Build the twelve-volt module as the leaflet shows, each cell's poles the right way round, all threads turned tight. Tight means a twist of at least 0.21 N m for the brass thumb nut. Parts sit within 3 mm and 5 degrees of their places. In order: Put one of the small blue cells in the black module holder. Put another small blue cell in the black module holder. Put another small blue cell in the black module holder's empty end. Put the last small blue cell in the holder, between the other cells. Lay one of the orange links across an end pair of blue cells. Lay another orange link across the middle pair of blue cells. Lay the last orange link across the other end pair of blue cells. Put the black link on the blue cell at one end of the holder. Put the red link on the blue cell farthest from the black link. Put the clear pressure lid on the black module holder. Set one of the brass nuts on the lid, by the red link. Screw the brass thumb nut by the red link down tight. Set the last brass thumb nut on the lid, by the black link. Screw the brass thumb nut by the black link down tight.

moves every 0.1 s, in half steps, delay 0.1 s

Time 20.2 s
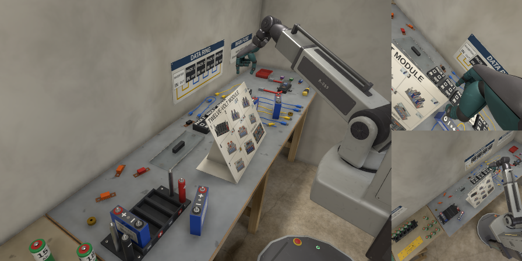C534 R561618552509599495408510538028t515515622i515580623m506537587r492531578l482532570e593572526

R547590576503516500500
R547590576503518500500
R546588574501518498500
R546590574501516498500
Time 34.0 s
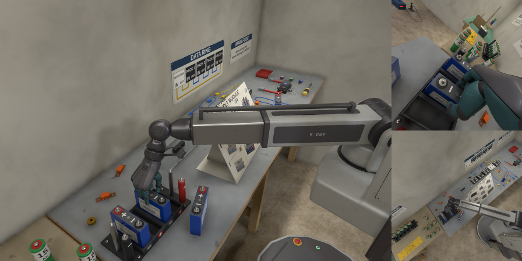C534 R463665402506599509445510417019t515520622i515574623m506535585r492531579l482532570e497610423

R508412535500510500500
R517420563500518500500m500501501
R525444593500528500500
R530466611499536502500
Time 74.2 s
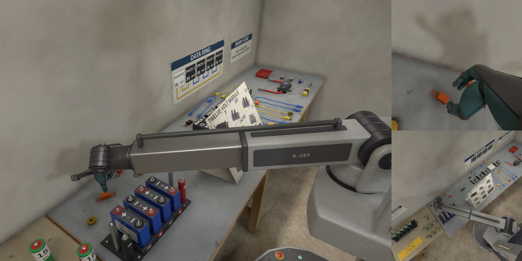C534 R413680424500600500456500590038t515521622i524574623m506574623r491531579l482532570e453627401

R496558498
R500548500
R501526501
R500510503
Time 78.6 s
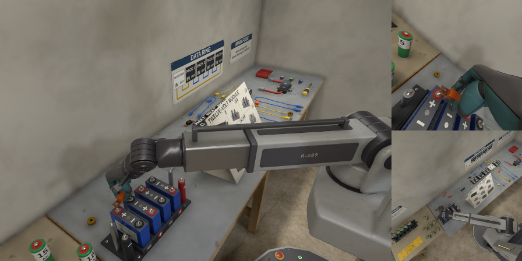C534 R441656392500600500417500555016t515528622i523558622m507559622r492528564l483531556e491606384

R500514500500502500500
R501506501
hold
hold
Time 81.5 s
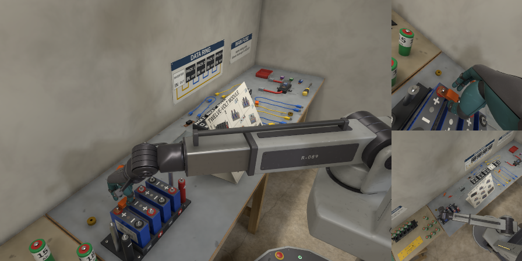C534 R442655391500600500418500557031t515524622i524570623m507570623r491531577l482532566e492604382

R500462503
R500486503
R500498503
hold
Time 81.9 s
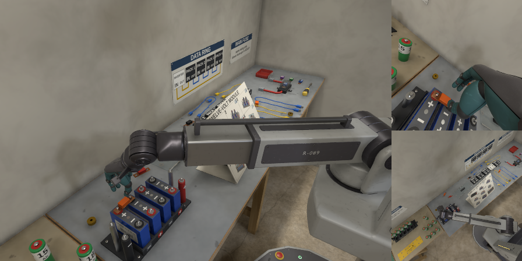C534 R442648391500600500418500557030t515525622i524570623m507570622r491532578l482532570e492599382

hold
Rt500499500i500502500m499499500
Rt500492502i499510501m499492497
Rt500480502i496522499m498483490
Rt500473501i493528496m499471473
Rt500474499i493523495m500475472
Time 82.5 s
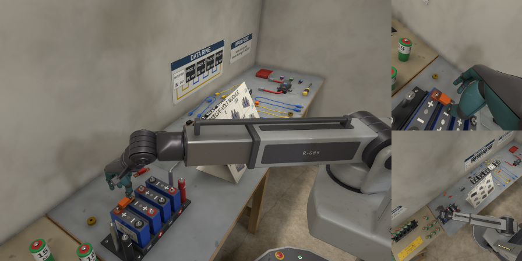C534 R442648391500600500418500557048t515508624i520590623m505553612r491532578l482532570e492599382

Rt500482498m501485479
Rm501494490
Ri499502499m501497494
Rm500498495
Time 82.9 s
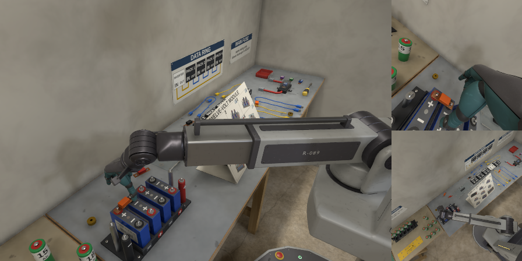C534 R442648391500600500418500557064t515490622i516603619m506537590r491532578l482532570e492599382

R495494515501498499500t501503500i500497501
R490486536506494497500t501507500i500493502m500500498
R481476563512488495500t501510500i500490503
R474466585516484494500t500511500i500490503
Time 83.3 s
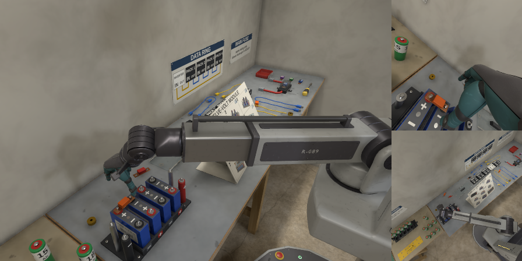C534 R440645398502600505415499552055t516496622i516597621m506536587r491532578l482532570e489597388

R469462600520482493500t499511500i499491502
R469464603520480493500t499511500i499491502
R469478606519480491500t500510500i500490501
R469504606520480493500t500508500i500489501
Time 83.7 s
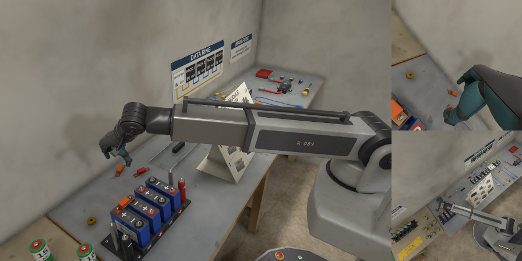C534 R433638421506598520408498539037t515509622i515585623m506536587r491532578l482532570e482592404

R467528604520480493500t500506500i500490500
R470544602520480493500t500505500i500495500
R472554595520482493500t500505500i500499500
R474562588519484494500t500505500i500499500
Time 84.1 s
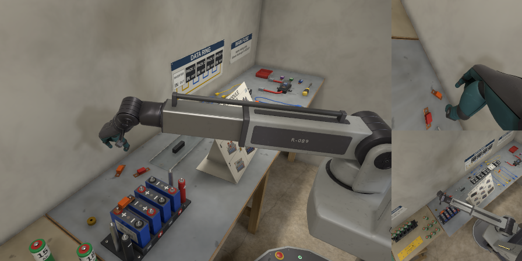C534 R426648446508592538403499523024t515517622i515577623m506536587r491532578l482532570e475600420

R480572571514486495500t500499499i500492499
R489584548509492498500t500496500i500501500
R493582531504496499500t500499500i499500500
R494568527t500503500
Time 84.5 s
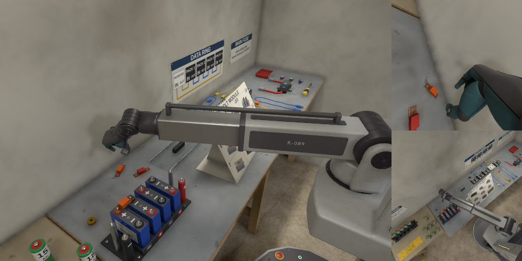C534 R423664456508590543401501517025t515515622i515575623m506536587r491532578l482532570e471615429

R496544522t500502500i500498500
R499520511t501510498i501490499m500499498r500499498l500500499
Rt500502500i501500500m500500501r500499500l500500501
R501500501i500502500m500500501
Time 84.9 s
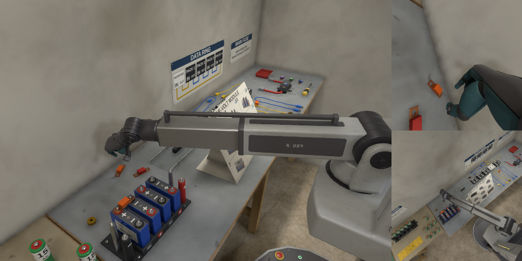C534 R422670459508590543401500517015t515523621i516570623m506536586r491531578l482532569e471620431

hold
hold
R491518505r500500499
R484538509499502501500
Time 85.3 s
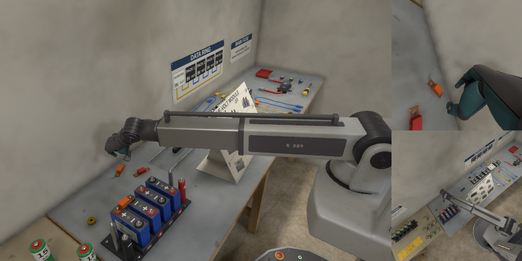C534 R421672459508590543402500517020t515520622i515574623m506536587r491531579l482532570e470622431

R479550513
R479552513
R487552509500502500500
R494546505
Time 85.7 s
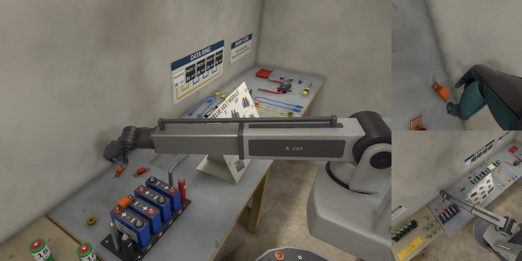C534 R418683461508590543402500519020t515520622i515574623m506536587r491531578l482532570e466632433

R499542501
R500536500
R501522501
hold
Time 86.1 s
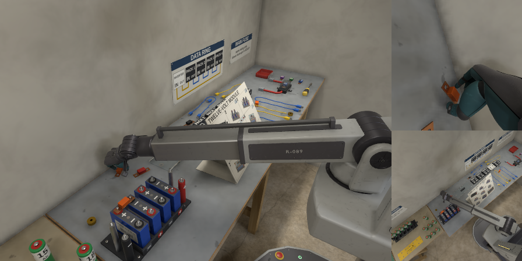C534 R417690461508590543402500519020t515520622i515574623m506536587r491531578l482532570e465638433

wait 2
R500502503
hold
Rt501499500
hold
Rt501501500i500499500
Rt501505500i500495500
Rt501509501i500492500
Rt500511500i500490499
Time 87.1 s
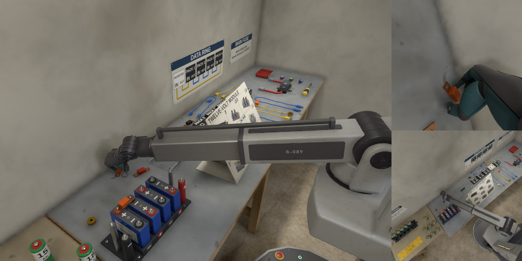C534 R417690461508590543402500519017t514521622i515570623m506536587r491531578l482532570e465638433

Rt500512500
Rt501506499
Rt502506499i500504500
Rt502506500i499506501
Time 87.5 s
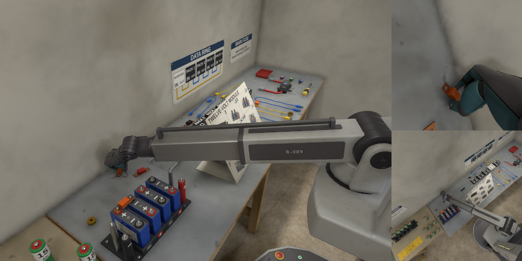C534 R417690461508590543402500519007t513529622i515566622m506536587r491531578l482532570e465639433

Rt502506500
Rt502503499i500503500
Rt503512496i501491499m500499498r500500498l501500499
Rt504521492i503481496m500498496r500499496l501500497
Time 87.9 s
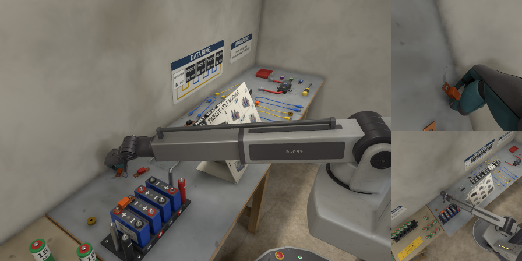C534 R417690461508590543402500519006t513531622i515568623m506536587r491531578l482532570e465639433

Rt504524491i503478495m500498496l502499496
Rm500498496r500499496l502499496
Rm500498496r500499496l502500496
Rt503514495i502487497m500498496r500499496l501499496
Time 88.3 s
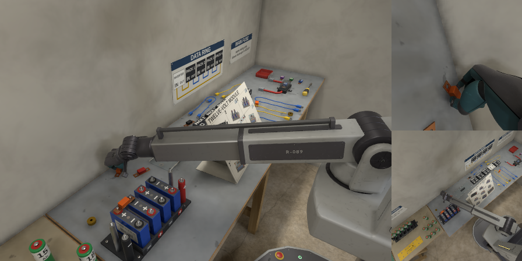C534 R417690461508590543402500519000t514535621i515565623m506533581r491530574l484531564e465639433

Rt503511496i502489498m500499496r500499496l501499496
Rt502508497i501492498m501499496r500499496l500499496
Rt502509497i501491498m501499496r500499496
R501496501t503513496i502487497m500499496r500499496
R503474495t502508498i501491499m500499496r500499496l500501498
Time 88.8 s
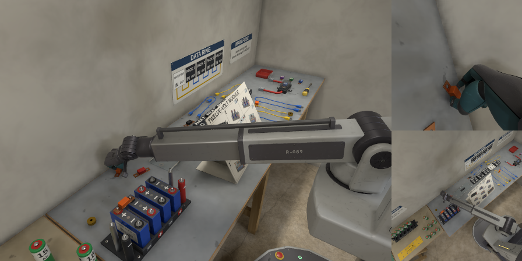C534 R417690461508590543402500519000t514535621i515566623m507532576r492528569l483530559e465638433

R505444488m500500496r500500496
R505418485r500500496
R504402486t501511496i501489498m500500497l500501499
R503394489t501514495i502488498m500501498r500500497
